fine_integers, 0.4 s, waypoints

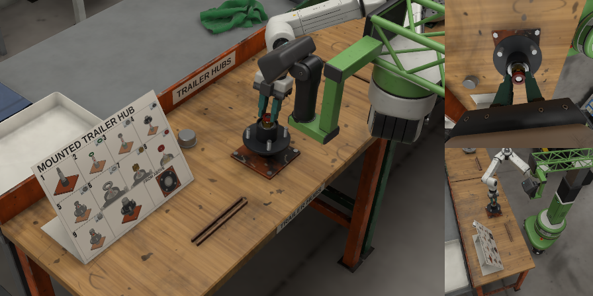R 706 -18 157, -3 17 -99, -98 -18 0, 28. Base. Camera -147 1054 1280, 51 -53 -68, -72 -69 0
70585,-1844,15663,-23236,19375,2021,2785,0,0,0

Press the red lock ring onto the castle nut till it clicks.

70517,-1750,13941,-23218,19372,2026,1862,0,0,1
